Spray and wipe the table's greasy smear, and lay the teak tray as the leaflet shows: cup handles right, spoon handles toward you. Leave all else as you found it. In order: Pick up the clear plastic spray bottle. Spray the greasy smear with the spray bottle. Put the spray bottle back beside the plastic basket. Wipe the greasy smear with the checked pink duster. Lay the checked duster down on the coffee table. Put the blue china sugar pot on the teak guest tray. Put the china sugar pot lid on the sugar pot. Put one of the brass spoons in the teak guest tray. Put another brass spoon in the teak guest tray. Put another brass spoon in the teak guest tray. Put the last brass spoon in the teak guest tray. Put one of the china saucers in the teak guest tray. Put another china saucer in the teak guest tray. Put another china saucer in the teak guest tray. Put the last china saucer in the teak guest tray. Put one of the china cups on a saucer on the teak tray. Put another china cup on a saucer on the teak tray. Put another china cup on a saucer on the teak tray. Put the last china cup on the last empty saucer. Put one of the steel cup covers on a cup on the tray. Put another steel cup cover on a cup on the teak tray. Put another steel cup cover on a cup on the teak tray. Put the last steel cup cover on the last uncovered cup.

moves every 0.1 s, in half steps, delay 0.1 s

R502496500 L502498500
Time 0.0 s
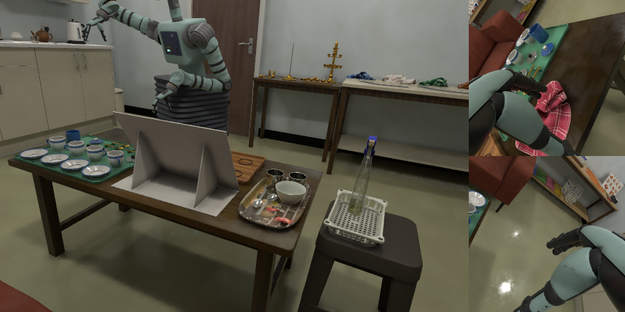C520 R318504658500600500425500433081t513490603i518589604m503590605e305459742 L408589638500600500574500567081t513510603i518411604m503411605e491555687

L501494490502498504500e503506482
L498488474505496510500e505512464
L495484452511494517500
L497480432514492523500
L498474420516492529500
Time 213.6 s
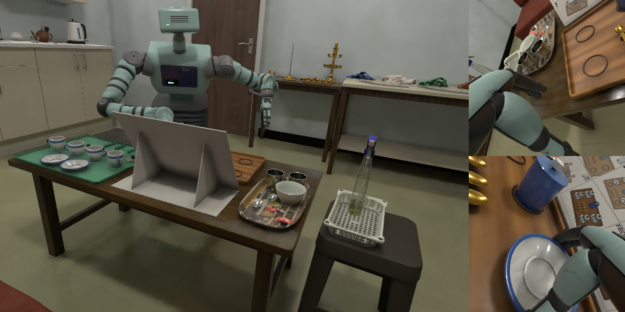C520 R445621544507600499544496410081t512480598i518597600m503590605e358577583 L543584590500600500489500599081t513511603i518411604m503411605e556555683

Rt500495497i500503498m500511494
Rt500498498m500511493
Rt500501500m500505496
R500494502t500502501m500501499
R500478502t500502502
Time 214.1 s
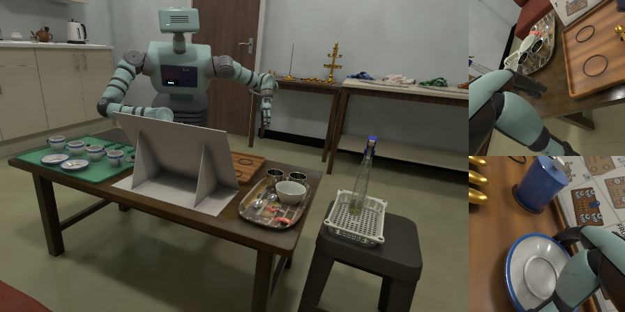C520 R445622544507600500544497410081t512477595i518600598m503601598e358577583 L543584589500600500489500599081t513511603i518411604m503411605e556555683

R498458502
R498436502
R500420500
R498408502e502462472
R492404503
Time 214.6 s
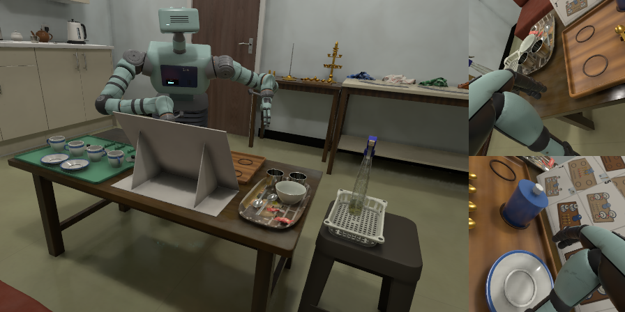C520 R445606544507600500544496410081t512478597i518600598m503601598e358573580 L543584589500600500489500599081t513511603i518411604m503411605e556555684

R478414504500504504500
R463430507502506506500
R449452510502508506500
R441472512501510508500
R449486510501508508500
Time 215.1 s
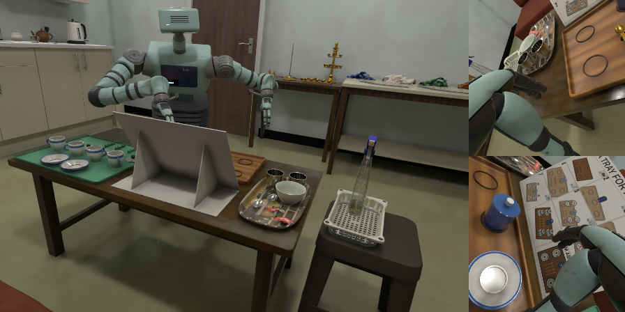C520 R436588546503600499540498408081t513478597i518600598m503601598e353564575 L543584589500600500489500599081t513511603i518411604m503411605e556555684

R465494508502506506500
R482498505
hold
hold
hold
B501503500
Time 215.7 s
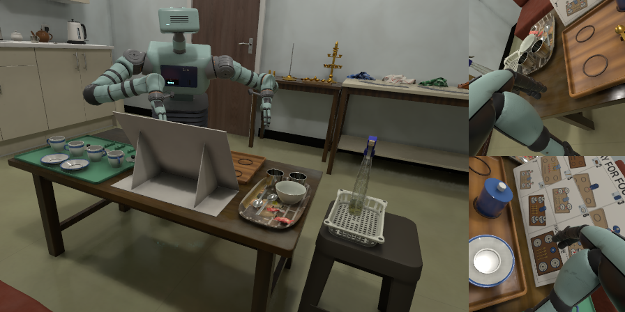C520 R429588547500600500537500407081t513478597i518600598m503601598e348562575 L543584589500600500489500599081t513511603i518411604m503411605e556555684

B503513500
B506527499
B509540498
B511550498
B512555498
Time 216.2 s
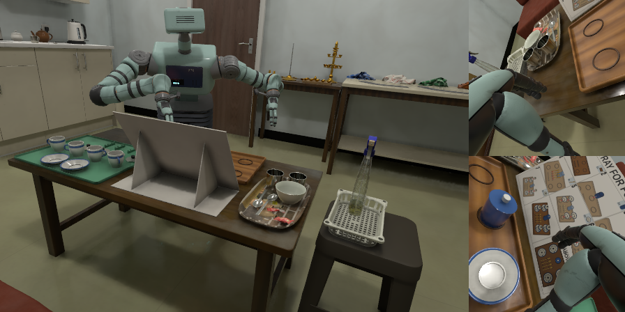C520 R439588546500600500536500407081t513478597i518600598m503601598e359562574 L553584588500600500489500599081t513511603i518411604m503411605e567555682

B512556498
B511554499
B510547499
B508536499
B505523499
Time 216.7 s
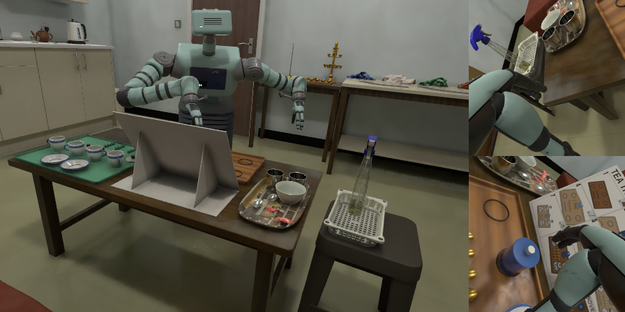C520 R469588543499600500536500407081t513478597i518600598m503601598e388561572 L583585584500600500490500599081t513511603i518411604m503411605e597555678

hold
hold
hold
hold
hold
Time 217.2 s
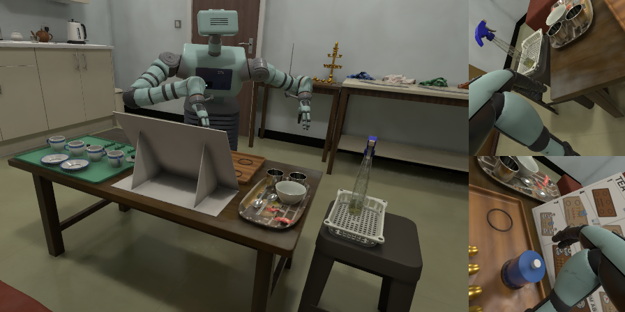C520 R474588542500600500535500407081t513478597i518600598m503601598e393561571 L588584583500600500490500599081t513511603i518411604m503411605e603555677

hold
hold
R494496502m500501500
R480496499500506500500t500499499i500501499
R460498495500514500500
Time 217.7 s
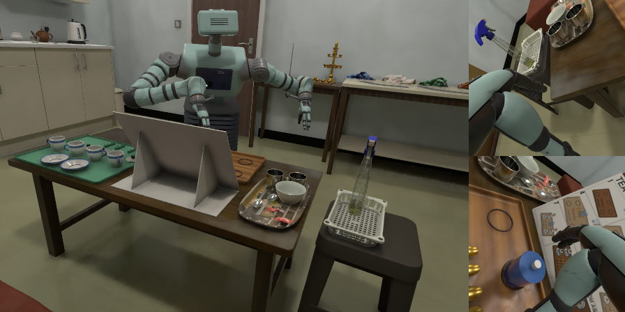C520 R474588542500600500536500407081t513478597i518600598m503601598e393561571 L588584583500600500490500599081t513511603i518411604m503411605e603555677

R434498493500520500500
R412498492500526500500
R401496489500532500500
R397496487500534500500
R395498486500534500500
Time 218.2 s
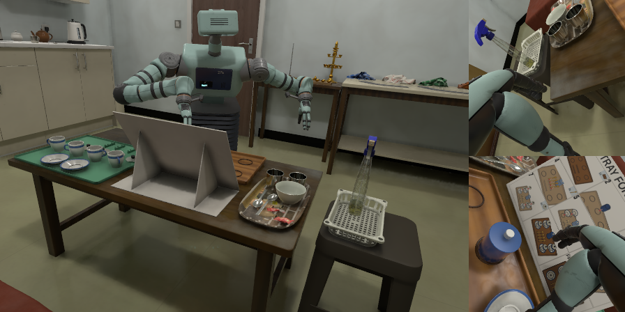C520 R455588540500600500515500401081t513477596i518601597m503602598e379558577 L588584583500600500490500599081t513511603i518411604m503411605e603555677

R395498486500534502500
R395498486500534502500
R395496486500534500500
R395496486500534500500
R395498484500534502500
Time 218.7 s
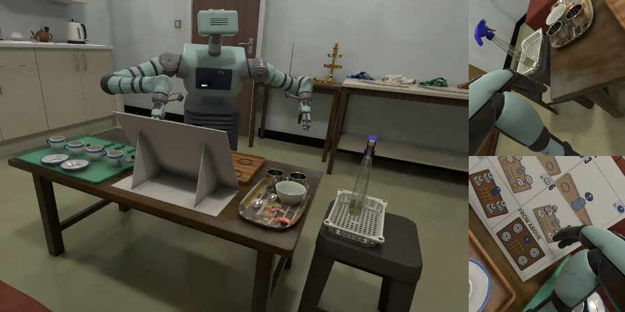C520 R426588536501600500483500401081t513477596i518601597m503602598e361549590 L588584583500600500490500599081t513511603i518411604m503411605e603555677

R395498486500534502500
R395496486500532502500
R395496486500532502500
R395498486500534500500
R395498486500534500500
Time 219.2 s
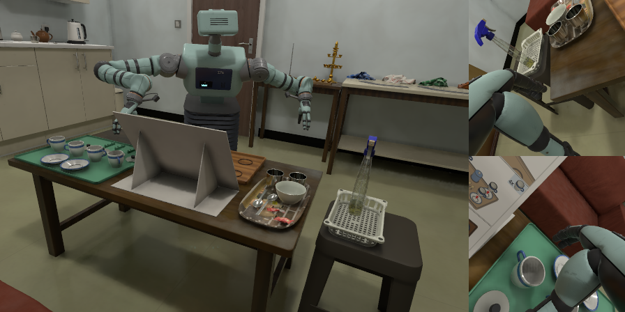C520 R397588532500600500453500412081t513477596i518601597m503602598e350537602 L588584583500600500490500599081t513511603i518411604m503411605e603555677

R395496486500534502500
R397496489500534502500
R397498489500534502500
R397498489500532502500
R395498486498532502500
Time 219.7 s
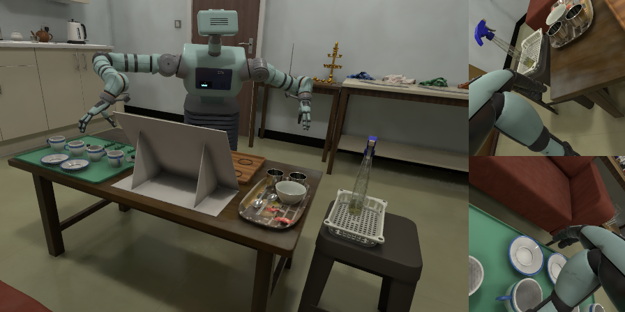C520 R368588528501600501427501431081t513477596i518601597m503602598e347527608 L588584583500600500490500599081t513511603i518411604m503411605e603555677

R395498486498534502500
R397498489500534502500
R399506489500532502500
R407520489500530502500
R422540490500526502500
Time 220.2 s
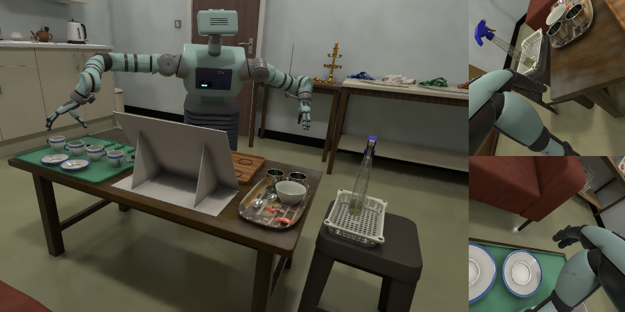C520 R339588524501600500410501457081t513477596i518601597m503602598e347529608 L588584583500600500490500599081t513511603i518411604m503411605e603555677

R442558494500518502500
R468570496500510502500
R488574499500506502500
R498558500
R502536500
